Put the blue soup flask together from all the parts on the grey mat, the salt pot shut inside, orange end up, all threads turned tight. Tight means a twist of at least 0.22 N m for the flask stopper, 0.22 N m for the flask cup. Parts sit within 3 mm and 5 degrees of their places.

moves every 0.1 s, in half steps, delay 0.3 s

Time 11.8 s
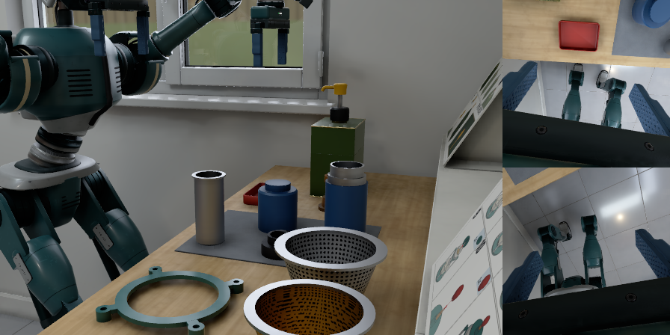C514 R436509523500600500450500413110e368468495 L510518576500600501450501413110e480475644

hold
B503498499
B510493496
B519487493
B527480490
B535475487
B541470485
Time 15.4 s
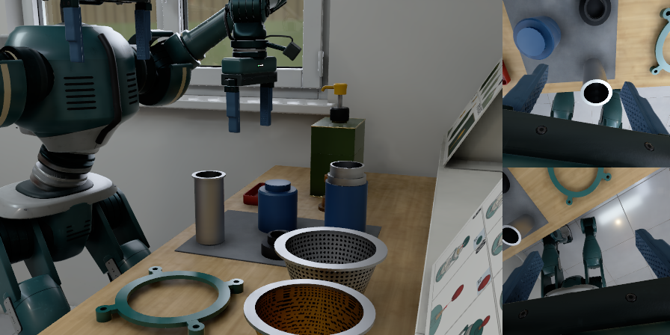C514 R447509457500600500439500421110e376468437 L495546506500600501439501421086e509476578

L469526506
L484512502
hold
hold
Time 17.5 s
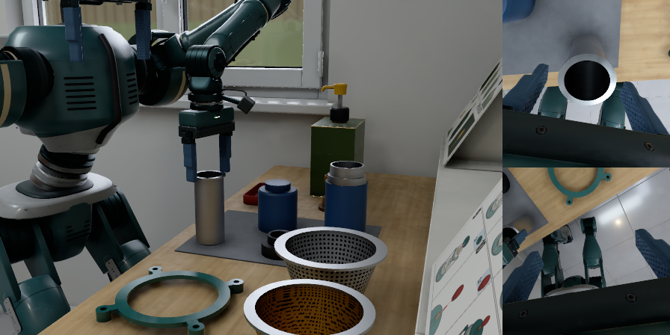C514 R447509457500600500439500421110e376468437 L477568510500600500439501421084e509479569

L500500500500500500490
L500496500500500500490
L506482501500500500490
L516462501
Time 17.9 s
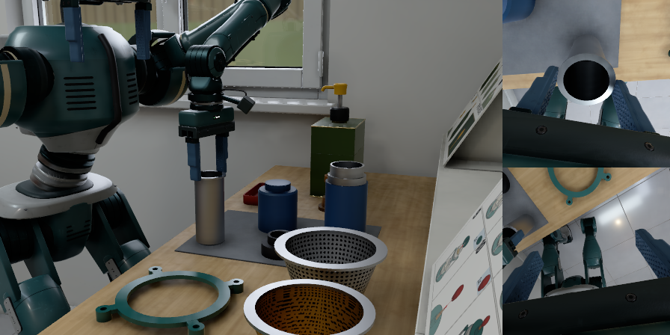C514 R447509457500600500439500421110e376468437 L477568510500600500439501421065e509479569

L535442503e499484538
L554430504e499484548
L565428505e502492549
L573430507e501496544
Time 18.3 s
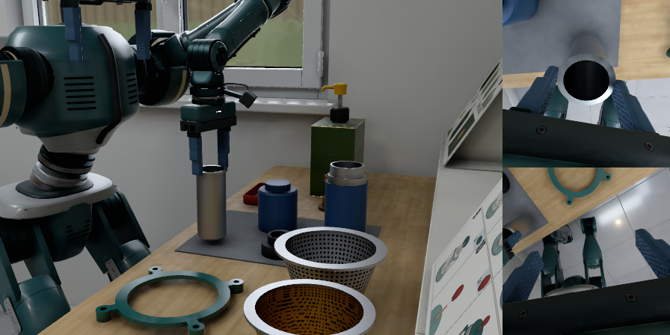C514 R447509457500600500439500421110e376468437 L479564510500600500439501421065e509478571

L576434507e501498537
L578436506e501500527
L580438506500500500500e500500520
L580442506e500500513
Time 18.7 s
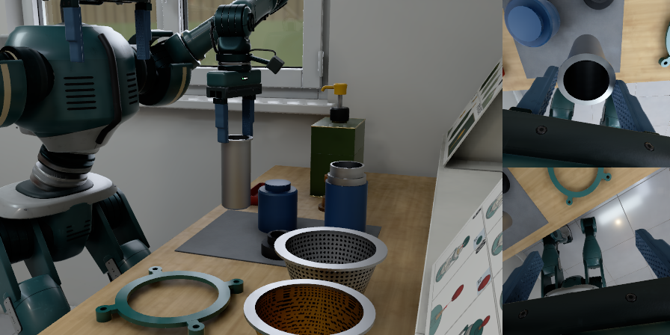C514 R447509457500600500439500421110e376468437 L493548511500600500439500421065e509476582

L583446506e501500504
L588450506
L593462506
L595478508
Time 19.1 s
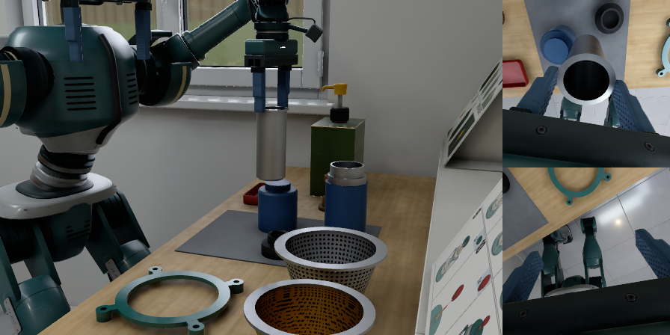C514 R447509457500600500439500421110e376469437 L510535512500600500439500421065e509476587

L593492506
L583502506
L564506504
L540508502
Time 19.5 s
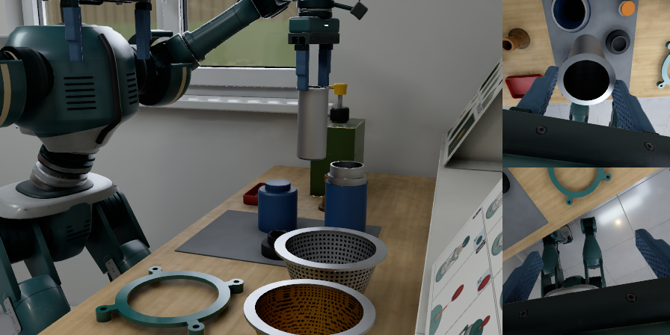C514 R447509457500600500439500421110e376468437 L531526513500600500439500421065e511478586

L520504500
hold
L500500500
hold
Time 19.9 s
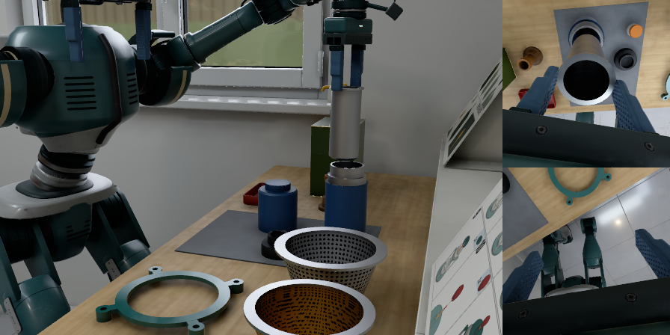C514 R447509457500600500439500421110e376468437 L545527514500600500438500421065e513482582

hold
L500506497e498496494
L501514494
L501518494
L500522497
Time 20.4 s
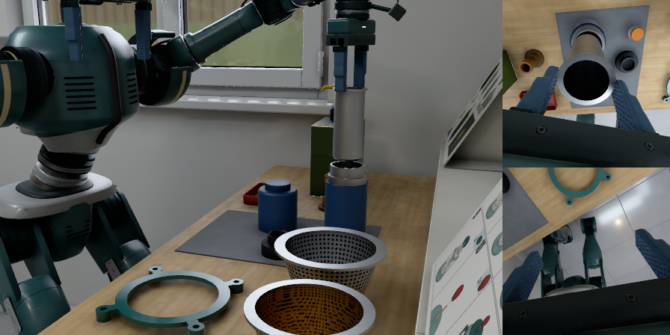C514 R447509457500600500439500421110e376468437 L546527514500600500438500421065e513482582

L500528500
L500538503
L500554500
L500568500
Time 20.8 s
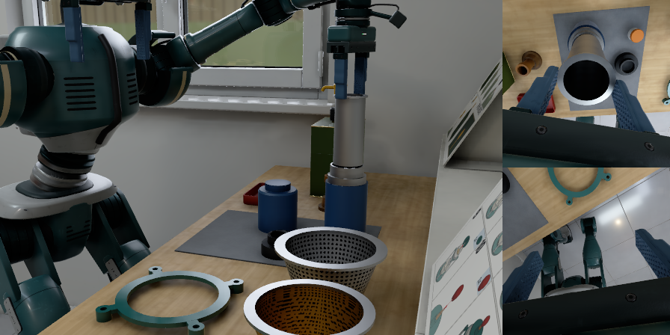C514 R447509457500600500439500421110e376469437 L546531513500600500439500421065e513483581

L500578500
L500580500e511524501
L500574500e509520498
L500562500
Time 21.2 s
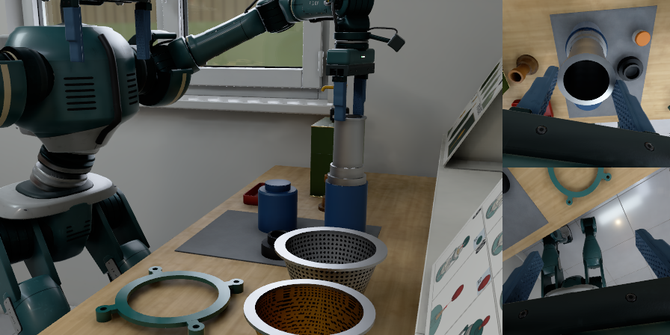C514 R447509457500600500439500421110e376469438 L546543514500600500438500421065e515487583

L502548499
L503534500
L501516502
L500504500
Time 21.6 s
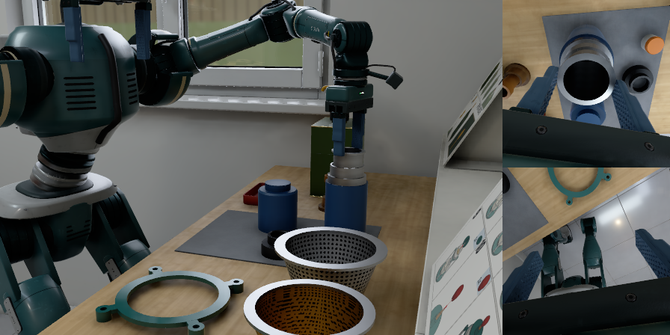C514 R447509457500600500439500421110e376468437 L546559514500600500438500421065e518493583

L500502500502500499500
hold
L503502500500500500511
L503500500
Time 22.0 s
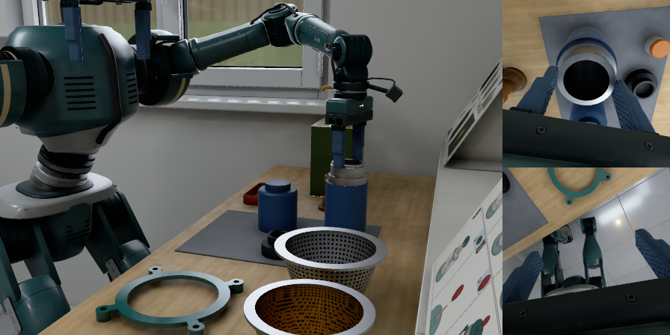C514 R447509457500600500439500421110e376468437 L546564514500600500438500421065e518495583

L500496500
L499492498
L499488498500496500500
L495480496500480500500
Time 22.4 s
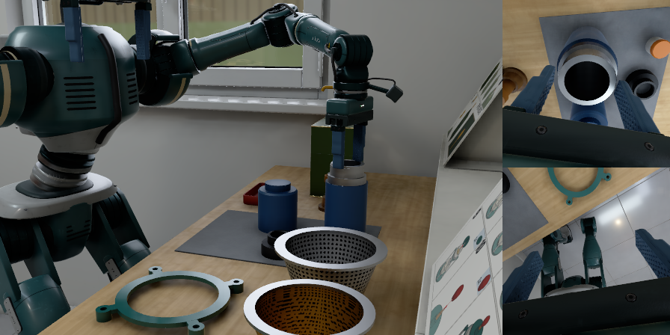C514 R447509457500600500439500421110e376468437 L546564514500600500438500421072e518495582

L484474492500460500500
L460480478502434499500e488472484
L440492465500412500500e485468474
L434516460500404500500e486476468
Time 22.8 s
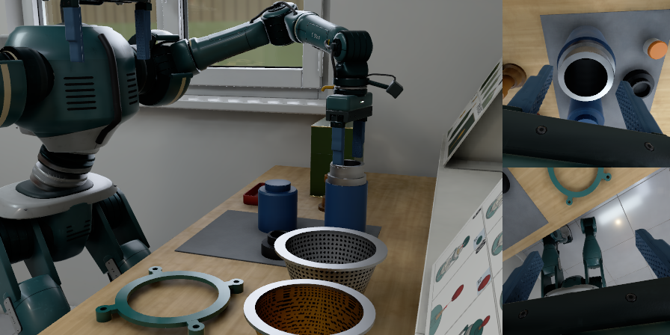C514 R447509457500600500439500421110e376468437 L545561513500600500444500417076e518493582

L436538463500402500500e490490465
L440554465500400500500e500512467
L446558469498400501500e508530471
L450562471498400501500e504526469
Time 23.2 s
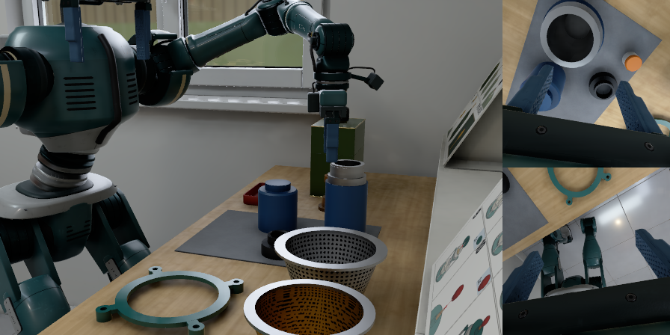C514 R447509457500600500439500421110e376469437 L536559508500600500492501400076e515488577

L451566472499400498500e498520461
L455562474499404498500e499526463
L459556476498410501500
L469542483498432501500
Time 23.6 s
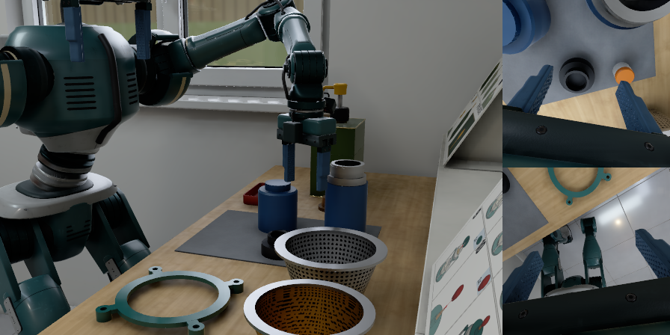C514 R447509457500600500439500421110e376468437 L523571501500600501563501422076e515492570

L481528489500456500500
L491512495500478500500
hold
hold
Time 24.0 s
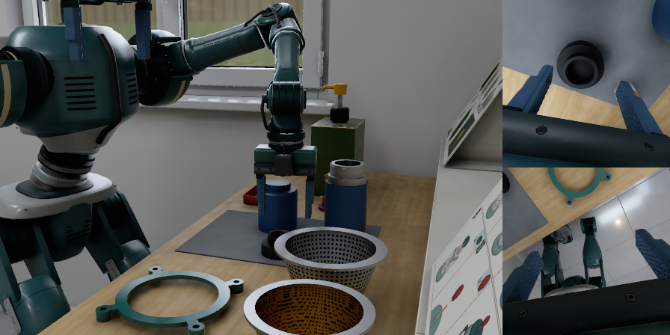C514 R447509457500600500439500421110e376468437 L513584495500600501598501481076e515496562

L500500500499500498500
hold
hold
L499518498e506520498
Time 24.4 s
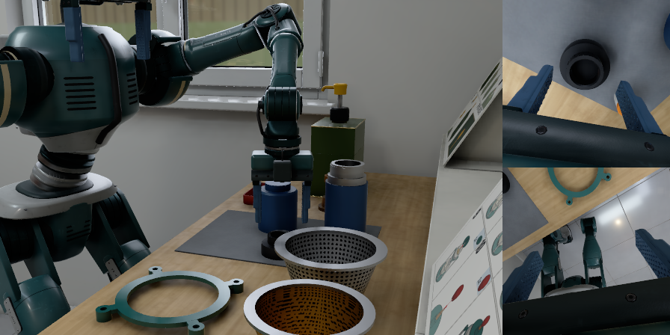C514 R447509457500600500439500421110e376468437 L512586494500600501600500495076e514496561

L498536497e510538497
L498544497
L500538497
L500522500
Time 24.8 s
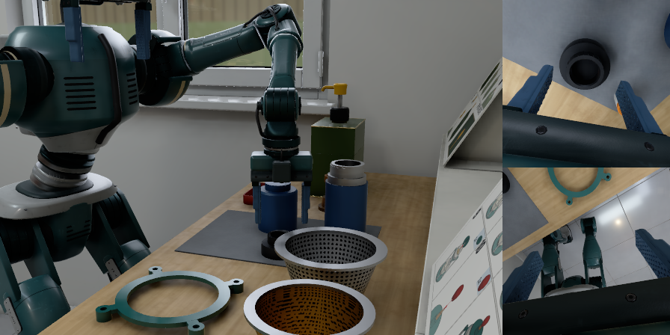C514 R447508457500600500439500421110e376468437 L511588494500600500600500496076e515498560

hold
L500500500
hold
L500500500500500500460
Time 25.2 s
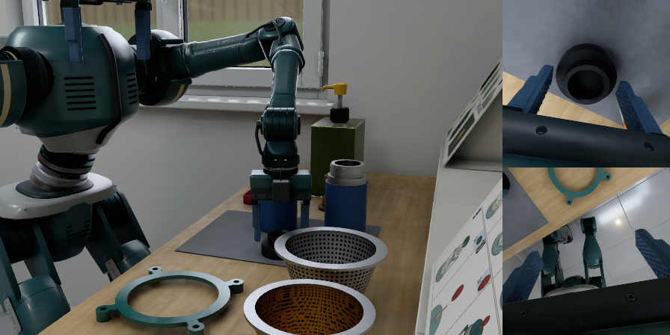C514 R447509457500600500439500421110e376468437 L511595494500600501600500495076e516503559

L500500500501500502460
L500500500501500502460
L500500500500500500460
L500500500499500498460
L500500500500500500490
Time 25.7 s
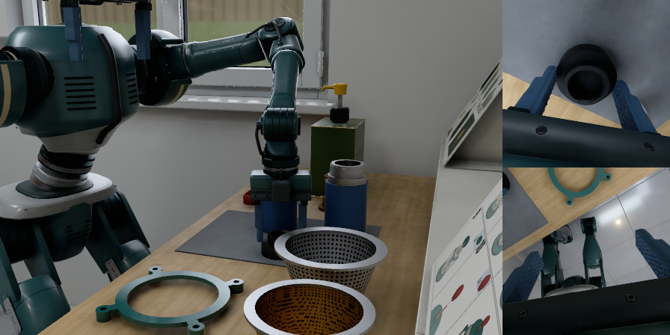C514 R447509457500600500439500421110e376468437 L511595494500600501600500495062e516504559

L500498500500496500490
L500484500500480500490
L503466500500458500500
L508446504500430500500
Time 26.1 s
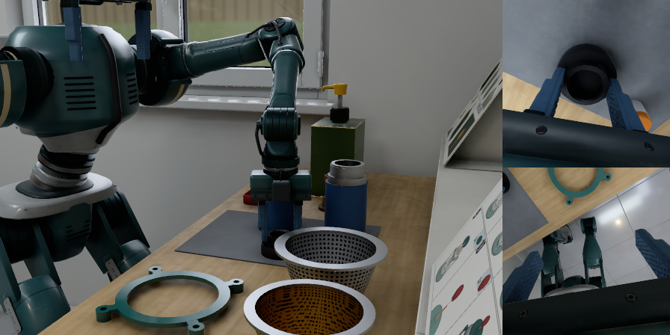C514 R447509457500600500439500421110e376468437 L511595494500600501600500495049e516504559

L515432509500410500500
L519426511500402500500
L521424514500398500500e496464528
L524426514500398500500
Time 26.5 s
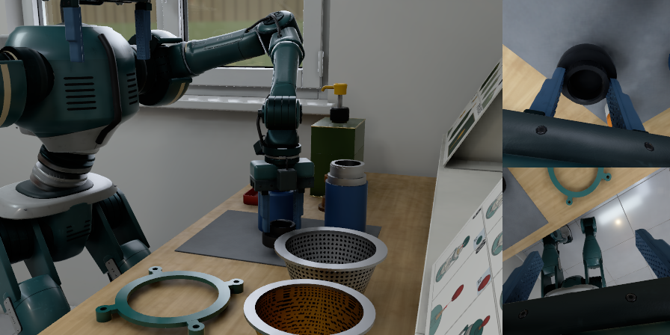C514 R447509457500600500439500421110e376468437 L512588494500600501596500528049e515499561

L527426515501398502500
L532426518500396500500e495470529
L537432522500398500500e496476531
L545440526500398500500e499484531
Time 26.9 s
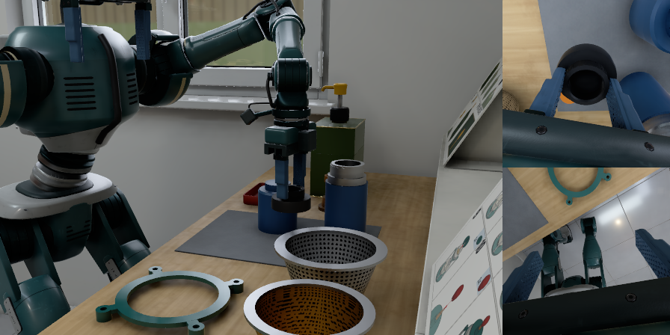C514 R447509457500600500439500421110e376469437 L517572497500600500549500587049e514490567

L550448529500398500500e502492529
L560464535500398500500e508502529
L564484537500400500500e510510525
L564500537500400500500
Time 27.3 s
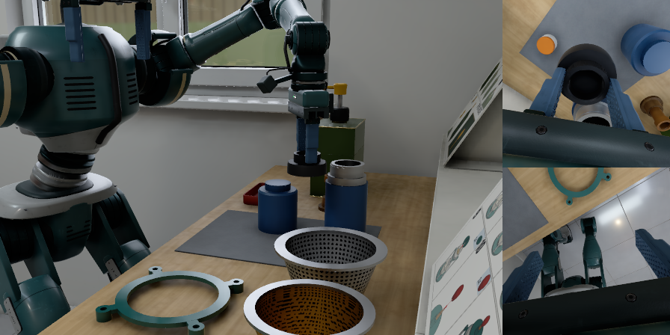C514 R447509457500600500439500421110e376468437 L525557501500600500473500596049e513484574

L560510535502408499500
L544510524502430499500
L528510516500452500500
L513506507500478500500e504508505
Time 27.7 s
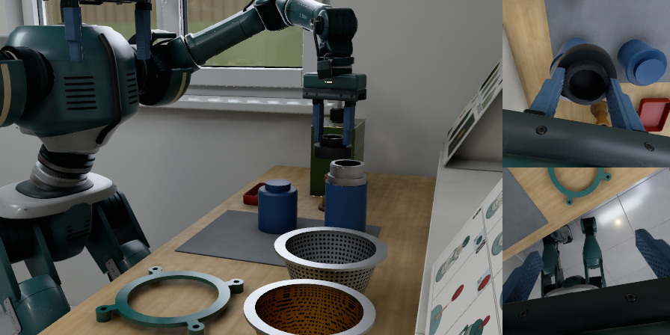C514 R447509457500600500439500421110e376468437 L539552509500600500413500549049e514485580

Le504508505
hold
hold
L500500500500500500500
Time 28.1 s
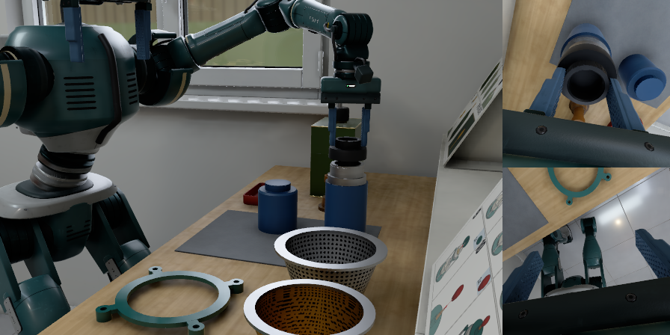C514 R447509457500600500439500421110e376468437 L546554513500600501401500513049e515486581

hold
L500504500
L500512500
L498518501
L498518501
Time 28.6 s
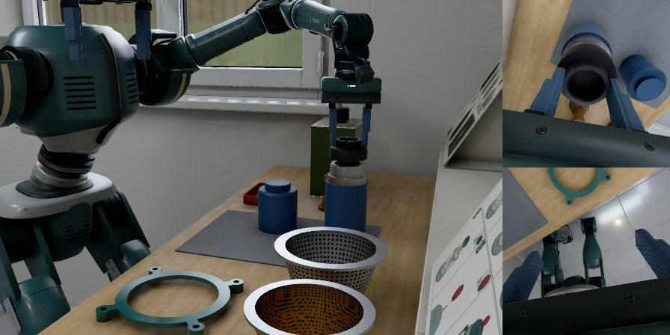C514 R447509457500600500439500421110e376468437 L546554513500600501401500513049e515487581

L500516500
L500514500
L500512500500508500500
L498514501501524502500
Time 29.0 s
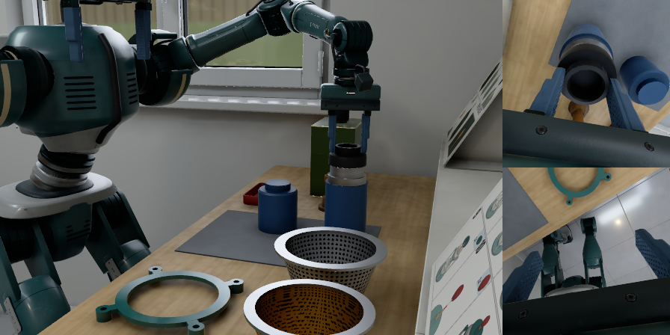C514 R447509457500600500439500421110e376468437 L546557513500600501401500513049e516488581

L500516503501550502500
L498516504501582502500
L498516504501600502500
L498516504501606502500
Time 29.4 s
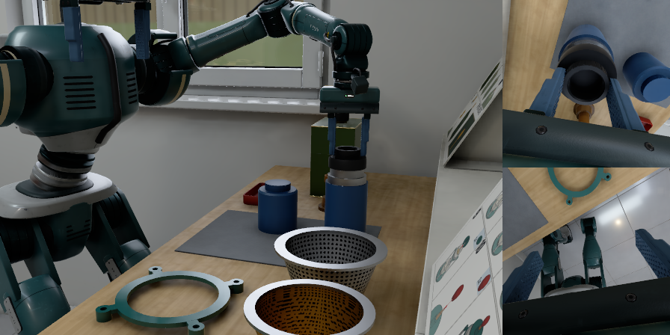C514 R447508457500600500439500421110e376468437 L545559513500600501402500521049e516489581

L498516504501606502500
L498518504501608502500e506514501
L498518504501608502500
L498518504501606502500
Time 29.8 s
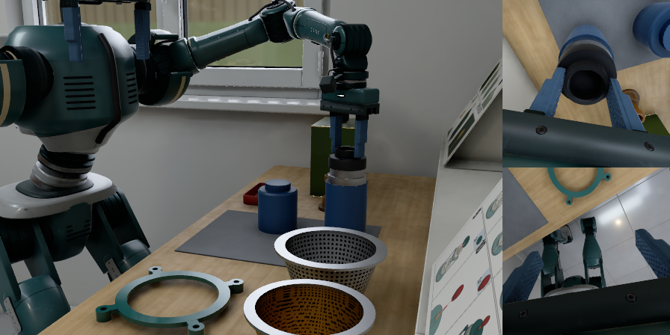C514 R447509457500600500439500421110e376468437 L545559513500600500446500584049e518492582

L499518506502608503500
L499518506502606503500
L499518506501606502500
L499518506501606502500
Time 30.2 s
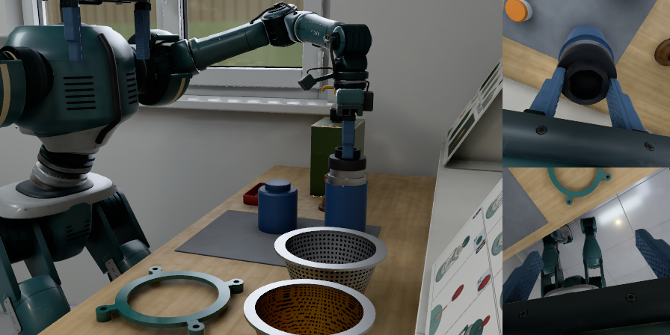C514 R447509457500600500439500421110e376468437 L545559514500600500524500597049e519495583

L501518504502606503500e503512500
L501518504502606503500e502508499
L499518506501606502500
L501518504501608502500
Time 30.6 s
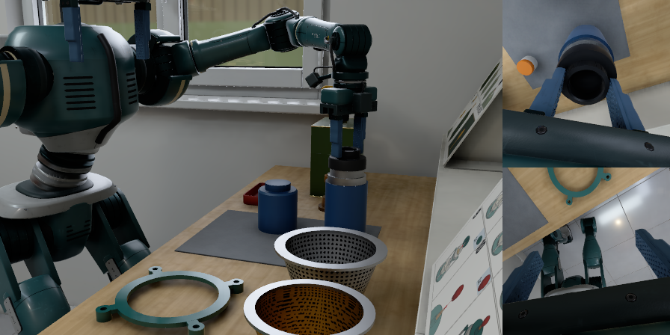C514 R447509457500600500439500421110e376468437 L545559514500600500587500549049e520498584

L501518504502608503500
L501518504502608503500
L501518504500606503500
L501518504501606502500
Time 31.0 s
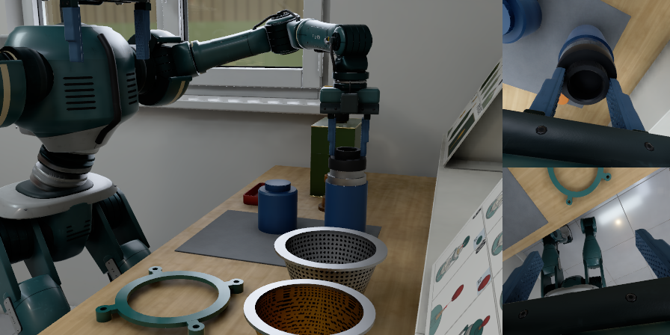C514 R447509457500600500439500421110e376468437 L545559514500600500598500481049e520499584

L501518504502606503500e502510499
L501518504502608503500e502508499
L500518503501606502500e501508502
L500518503501608502500
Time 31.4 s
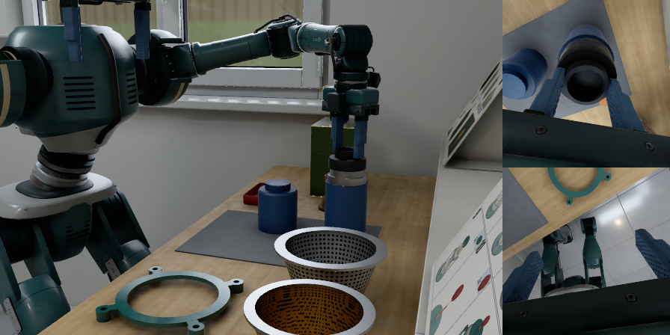C514 R447509457500600500439500421110e376468437 L546559513500600500545500411049e521502585

L500518503501606502500
L500518503501606502500
L500516503501592502500
L500512503501566502500
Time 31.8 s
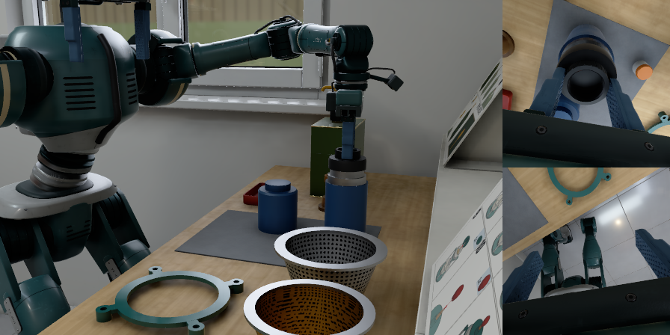C514 R447509457500600500439500421110e376468437 L546559513500600500467500406049e521503584

L500510503501538502500
hold
hold
hold
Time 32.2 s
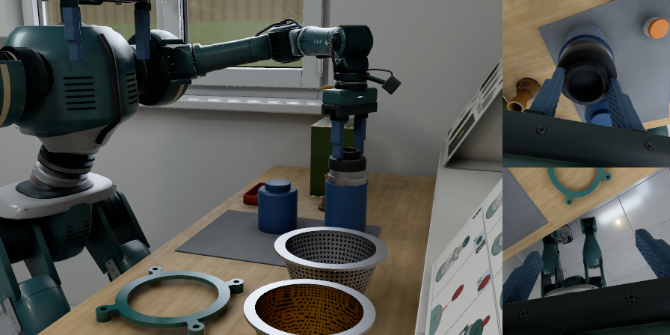C514 R447509457500600500439500421110e376468437 L546559513500600500420500440049e521505584

L500504503501502502511
L500498503500498500500
L500496500500484500500
L499496498499466498500
L499500498499436498500
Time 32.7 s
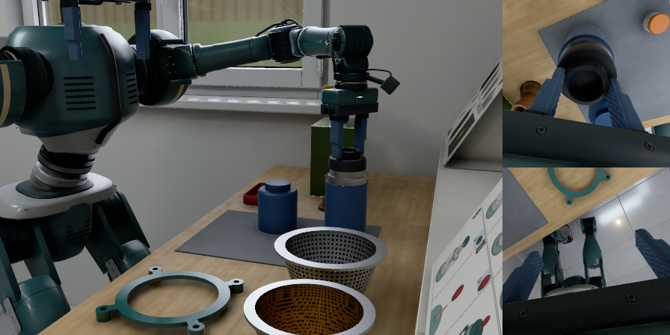C514 R447509457500600500439500421110e376468437 L545559513499600501418500443052e521505584

L500500500500406500500e497488502
L500500500498394501500
L500500500500394500500
L500500500500394500500
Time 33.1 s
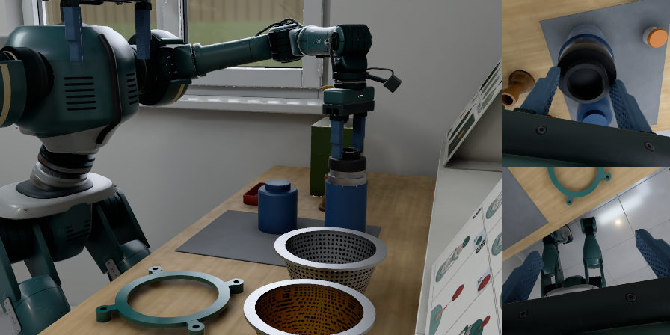C514 R447509457500600500439500421110e376468438 L545559513500600500437500422060e521504585

L502500499500394500500
L500500500498394501500e497488500
L500500500498394501500
L500500500500394500500
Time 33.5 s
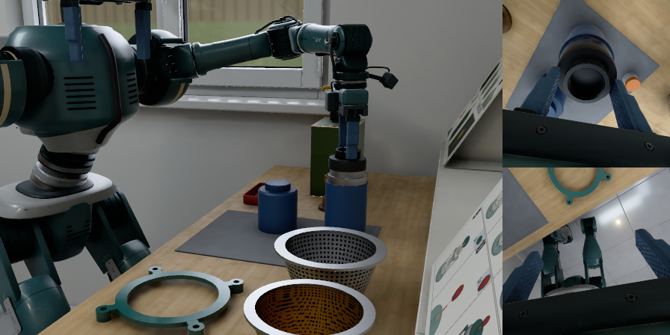C514 R447509457500600500439500421110e376468437 L545559513500600500514500401060e521503585

L500500500500392500500
L500500500500392500500
L500500500500392500500e496486498
L500500500500394500500
